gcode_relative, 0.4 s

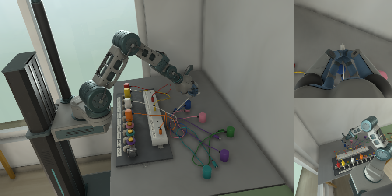R 663 92 81, 61 26 -75, -20 -86 -47, 1, tips 0 -9 160, 11 0 160, 0 12 159, -12 0 159. Base. Camera 291 -1046 782, 7 85 -52, 98 -14 -10

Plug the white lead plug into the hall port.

G91 G1 X-0.3 Y-0.4 Z4.0 A0.0 B0.0 C0.0 S0.0
